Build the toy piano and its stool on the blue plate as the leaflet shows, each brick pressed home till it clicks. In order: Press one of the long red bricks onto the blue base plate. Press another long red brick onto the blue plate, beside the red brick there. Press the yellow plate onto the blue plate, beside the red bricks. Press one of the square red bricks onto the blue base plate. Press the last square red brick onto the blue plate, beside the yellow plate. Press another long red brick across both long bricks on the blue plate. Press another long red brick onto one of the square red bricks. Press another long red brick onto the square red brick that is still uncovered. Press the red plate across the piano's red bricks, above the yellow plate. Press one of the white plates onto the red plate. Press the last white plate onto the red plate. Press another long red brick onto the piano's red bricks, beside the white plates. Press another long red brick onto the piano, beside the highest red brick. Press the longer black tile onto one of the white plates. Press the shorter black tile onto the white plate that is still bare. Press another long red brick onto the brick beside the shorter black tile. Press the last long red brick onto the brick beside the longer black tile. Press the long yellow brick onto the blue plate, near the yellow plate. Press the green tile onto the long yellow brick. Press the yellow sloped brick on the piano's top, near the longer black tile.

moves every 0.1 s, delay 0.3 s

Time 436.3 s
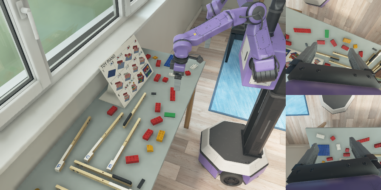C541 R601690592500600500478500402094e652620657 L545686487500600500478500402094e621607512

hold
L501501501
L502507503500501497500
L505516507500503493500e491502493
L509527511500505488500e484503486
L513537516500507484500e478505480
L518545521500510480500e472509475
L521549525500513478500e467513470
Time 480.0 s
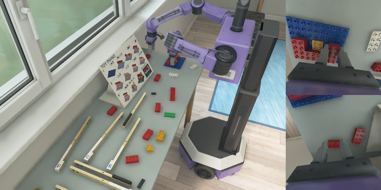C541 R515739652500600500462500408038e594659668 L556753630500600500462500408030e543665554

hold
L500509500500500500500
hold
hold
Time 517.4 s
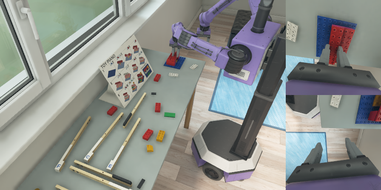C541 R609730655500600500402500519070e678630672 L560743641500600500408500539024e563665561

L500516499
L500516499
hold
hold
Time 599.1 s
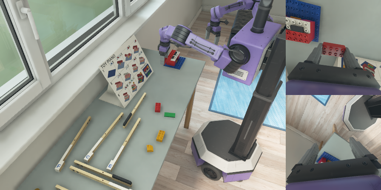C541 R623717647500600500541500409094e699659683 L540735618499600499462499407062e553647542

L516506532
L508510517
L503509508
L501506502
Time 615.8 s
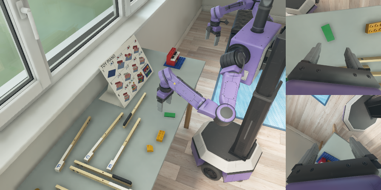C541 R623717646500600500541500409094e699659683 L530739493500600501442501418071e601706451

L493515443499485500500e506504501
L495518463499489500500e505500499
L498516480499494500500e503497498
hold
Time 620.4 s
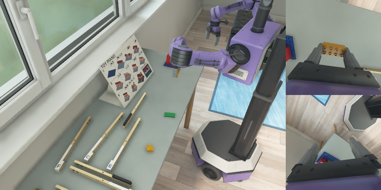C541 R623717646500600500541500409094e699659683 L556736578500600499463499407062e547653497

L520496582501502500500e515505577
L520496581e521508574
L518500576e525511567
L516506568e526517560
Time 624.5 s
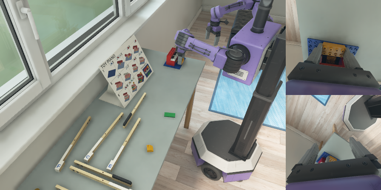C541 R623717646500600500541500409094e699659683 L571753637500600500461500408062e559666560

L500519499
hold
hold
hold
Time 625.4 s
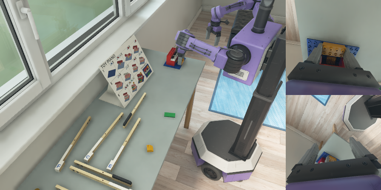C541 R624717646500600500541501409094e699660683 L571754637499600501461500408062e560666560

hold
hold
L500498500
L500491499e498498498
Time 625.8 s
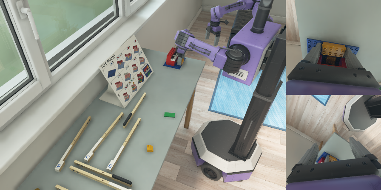C541 R623717646500600500541500409094e699660683 L571754637500600500461500408070e560666560

L500481499e497492495
L500465499e496482491
L500452496500501500500e496473489
L497450487500505500500e492470481
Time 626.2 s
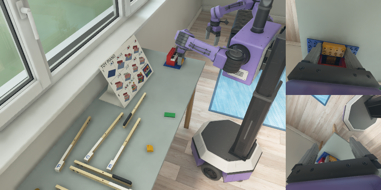C541 R623717647500600500541500409094e699660683 L571753637500600500461500408070e559665560

L495459475500509500500e486475471
L490475456500514500500e479481458
L487489440500517500500e474487444
L485499428500519500500e473494434
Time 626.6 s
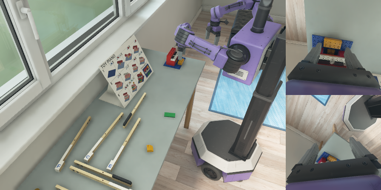C541 R623717647500600500541500409094e699659683 L571740635500600500459500409070e558658557

L484504422499520500500e476499427
L484506420499521500500e482503424
L484506419499521500500e488507419
L484506419499521500500e495511417
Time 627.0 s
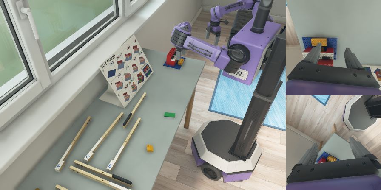C541 R623717647500600500541500409094e699659683 L566734615500600501441500419070e548653533

L484506419499521500500e503515415
L484507419499521500500e512519414
L484507420499522500500e521524413
L484506420499522500500e532528414
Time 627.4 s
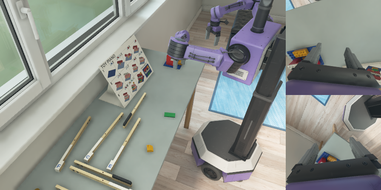C541 R623717647500600500541500409094e699659683 L560735588499600501424500435070e544656505

L484506420498521500500
L484507419498521500500
L484506419499521500500
L484506419499521500500
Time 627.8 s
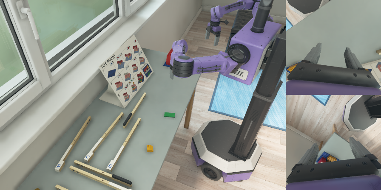C541 R623717646500600500541500409094e699659683 L554737565500600501411500454070e550662483

L485507419499521500500
L484507419498521500500
L485507420498521500500
L486510427498520500500
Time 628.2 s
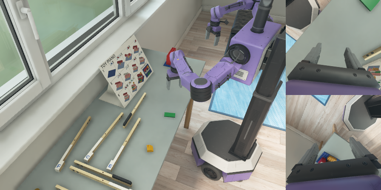C541 R623717646500600500541500409094e699659683 L547739535500600502402500479070e576678452

L488515436498517500500
L492518455499513500500
L495519473499509500500
L498514487
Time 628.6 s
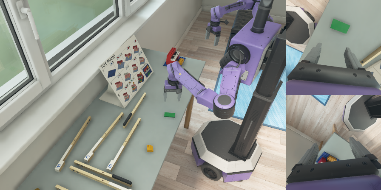C541 R623717646500600500541500409094e699659683 L542741510500600501400500503070e598688445

L499507495499503500500
hold
hold
hold
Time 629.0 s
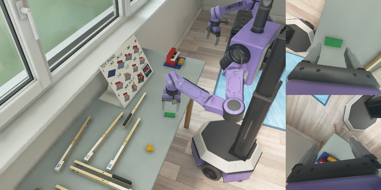C541 R623717646500600500541500409094e699659683 L540746501500600501401500513070e603691444

L500511500
L501520500
L501526500
L500525500
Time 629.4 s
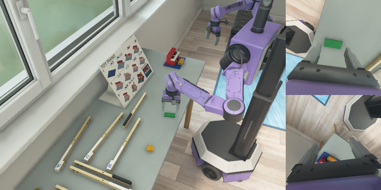C541 R623717646500600500541500409094e699659683 L540747500500600500401500514070e603690444

L500519500
L500511500
L500505500
hold
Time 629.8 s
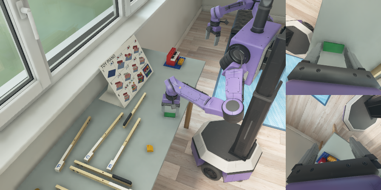C541 R623717646500600500541500409094e699659683 L540756500500600500401500514070e602692445

hold
L500500500500500500460
L500500500500500500460
L500500500500500500460
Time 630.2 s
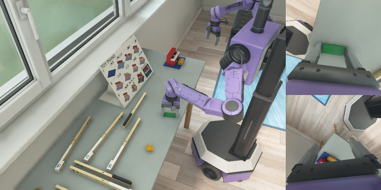C541 R623717646500600500541500409094e699659683 L540757500500600500401500514070e602692445

L500500500500500500490
L500498500500500500490
L500491500500500500490
L501481502
L502469509500498500500e496494499
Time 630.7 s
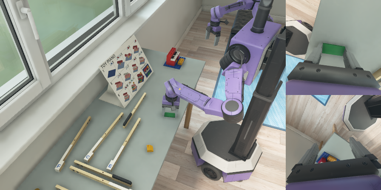C541 R623717646500600500541500409094e699659683 L540757500500600500401500514063e602692445

L504461519500495500500e488489499
L508465537500489500500e472485503
L512476555500484500500
L515486570500481499500
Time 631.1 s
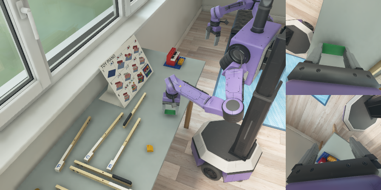C541 R623717646500600500541500409094e699659683 L541748503500600500401500512063e601690445

L516492578500479499500
L518494582501478499500
L518495583501477500500
L519495584501477500500
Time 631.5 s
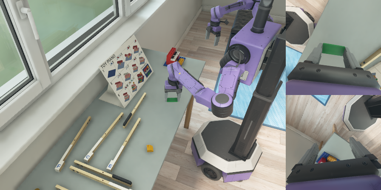C541 R623717646500600500541500409094e699659683 L544742520500600499400500495063e589684447

L518495584501477500500
L518495584501477500500
L518496584501477500500
L518495585502477500500e470472592
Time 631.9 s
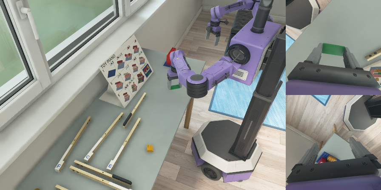C541 R623717646500600500541500409094e699659683 L552740551500600499406499466063e557667470

L518495585502477500500e481480591
L518495585502477500500e491486589
L518495585501477500500e501487589
L518495585501477500500e509491586
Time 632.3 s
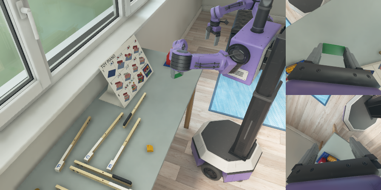C541 R623717646500600500541500409094e699659683 L558738579500600499419499442063e545656502

L518494585502477500500e516496581
L517495584502477501500e523500578
L516496581502478501500e528505573
L514506570501481500500e529510563
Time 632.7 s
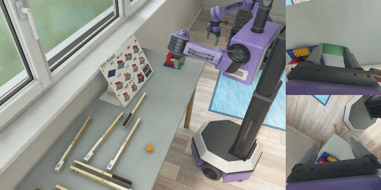C541 R623717646500600500541500409094e699659683 L564737604500600498434499424063e546652524

L511516556502484500500e525518551
L506526537e517522534
L502529521502495501500e510520520
L499525509501498501500e505515510
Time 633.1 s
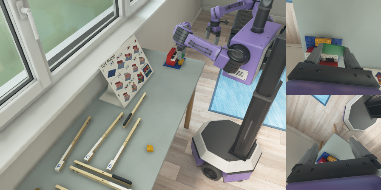C541 R623717647500600500541500409094e699659683 L570738631500600498456499410063e557655554

L498518503e502510505
L499511500
hold
L499502500
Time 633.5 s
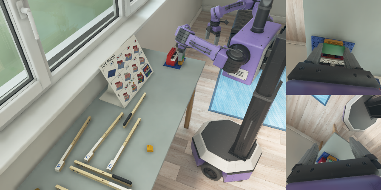C541 R623717646500600500541500409094e699659683 L571746637500600500461500408063e559660559

hold
hold
hold
L500502500
L500504500
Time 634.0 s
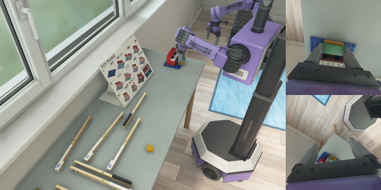C541 R623717646500600500541500409094e699659683 L571748637500600500461500408063e560662560

L500505500
L500505500
L500506500
L500508499
L500511499
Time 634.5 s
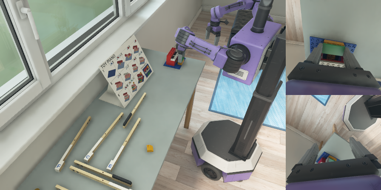C541 R623717646500600500541500409094e699659683 L571749637500600500461500408063e560662560

L500514499
L500518499
L500520499
L500521499
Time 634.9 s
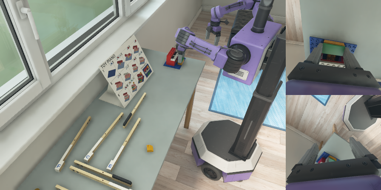C541 R624717646500600500541500409094e699659683 L571750637500600500461500408063e560663560

hold
hold
L500510499
L500500499500501499500e497501497
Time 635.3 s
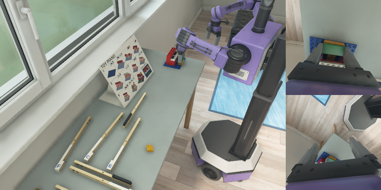C541 R624717646499600501541501409094e699659683 L571750637499600500461500408063e560663561

L501498499
hold
hold
L501500499
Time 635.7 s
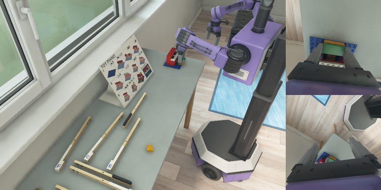C541 R623718646500600500541500409094e699660683 L571750637499600500460500408063e560663560

L500502500
L500504500
L500506500
L500508500
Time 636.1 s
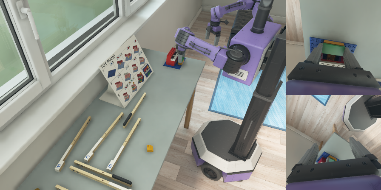C541 R623717646500600500541500409094e699660683 L571749636500600500460500408063e559663559

L500511500
L500514499
L500517499
L500518499
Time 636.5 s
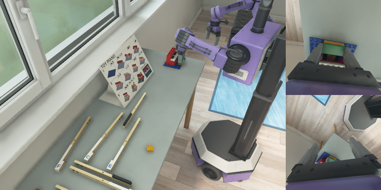C541 R623717646500600500541500409094e699660683 L571750637500600501460500408063e560663560

L500517499499500499500
hold
hold
hold
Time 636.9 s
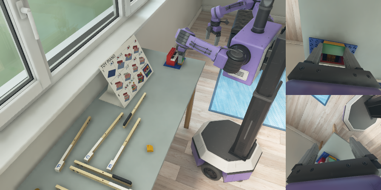C541 R624717646500600500541501409094e699660683 L571751637499600501460500408063e560663560

L500509499
L500502499
L500500499
L500500499499500499510
L500500499499500499508
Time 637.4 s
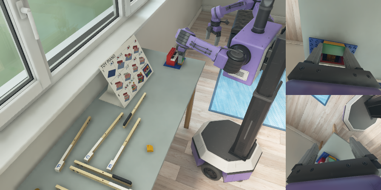C541 R624717646500600500541501409094e699660683 L571751637499600501460500408063e560663560

hold
hold
L500499500
L500494500e498501498
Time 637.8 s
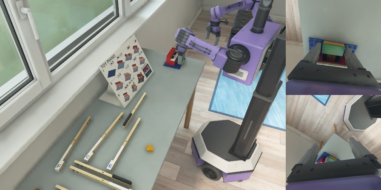C541 R623717647500600500541500409094e699660683 L571751636500600500460500408071e560663560

L500488500
L500481500
L500475498
L497469489
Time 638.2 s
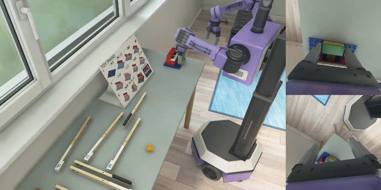C541 R623717647500600500541500409094e699660683 L571750636500600500460500408071e560663560

L494466477500499500500
L487474457500497500500e480475458
L482485439500495500469e475479444
L478496426500494500500e474484433
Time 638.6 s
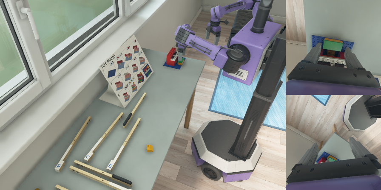C541 R623717647500600500541500409094e699659683 L571741635500600500461500408071e558656555

L477500420499494500500e477488426
L477502417499494500500e483491423
L477503416499494499500e489497419
L476503416499494499500e495503414
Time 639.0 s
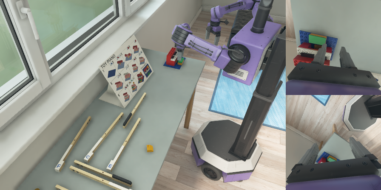C541 R623717646500600500541500409094e699660683 L564736615500600501465501406040e549649535

L476504416499494500500e502510413
L476503416499494500500e511515411
L477504416499494500500e520522410
L477503416499494500500e530532410
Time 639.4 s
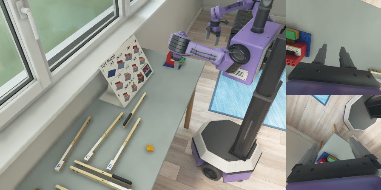C541 R623717647500600500541500409094e699660683 L557736591500600501471501404040e546649514

L477504416499494500500e541545411
L477504416499494500500
L477504417499494500500
L478504417498494499500e567572444
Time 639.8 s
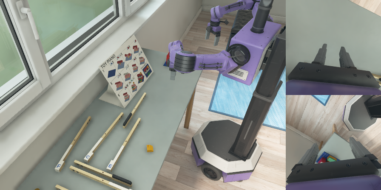C541 R623717647500600500541500409094e699659683 L547737560500600501479501402040e554659475

L477505416498494499500e568564460
L477505415498494500500
L476505414498494500500
L476504414498494500500
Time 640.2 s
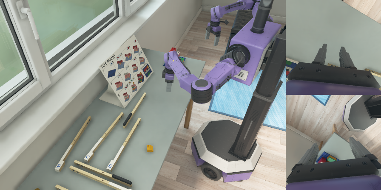C541 R623717646500600500541500409094e699659683 L538738532500600502486502401040e576683453

L476504414498494500500e540523494
L476504414498494500500e531520498
L477504414499494500500e522518501
L477503414499494500500e513512501
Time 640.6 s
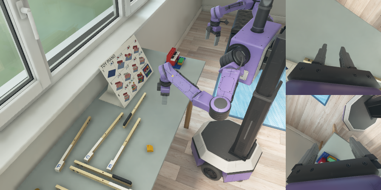C541 R623717646500600500541500409094e699659683 L531739508500600501491501400040e590693449

L477503415499494500500e505508502
L476503415499493500500e496505503
L476504416498494500500e489503504
L478507422498494500500e485502505
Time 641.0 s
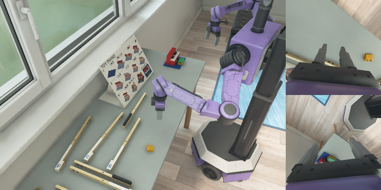C541 R623717646500600500541500409094e699660683 L521740476500600501499501400040e599699448

L481510431499495500500e483501506
L487515450499496500500
L493517469
L497513486498498501500
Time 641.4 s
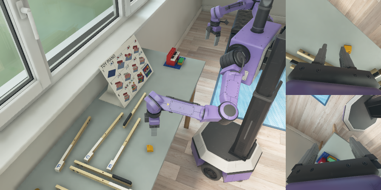C541 R623717646500600500541500409094e699659683 L513742450500600501506501400040e595700450

L499507494
hold
hold
L500500500500500500500
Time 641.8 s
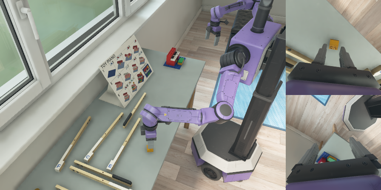C541 R623717646500600500541500409094e699659683 L510746440500600500509500400040e593701451

hold
hold
L500509500
L500517501
L500523501e500508504
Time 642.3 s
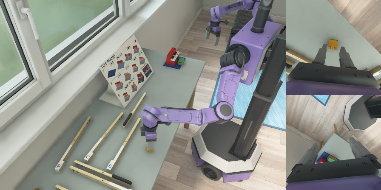C541 R623717646500600500541500409094e699659683 L510747439500600500509500400040e593701451

L500521501e500509504
L500516500
L500510500
hold
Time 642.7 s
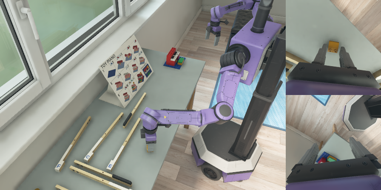C541 R623717646500600500541500409094e699659683 L510752440500600500509500400040e593702451

L500502500500500500460
hold
hold
hold
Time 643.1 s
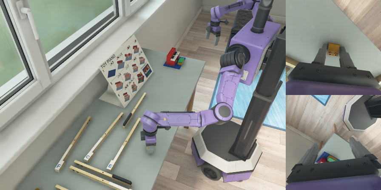C541 R623717646500600500541500409094e699659683 L510756440500600500509500400031e593704452

L500498500
L500490500
L500480502
L501467510e500491495
L501459522e501489495
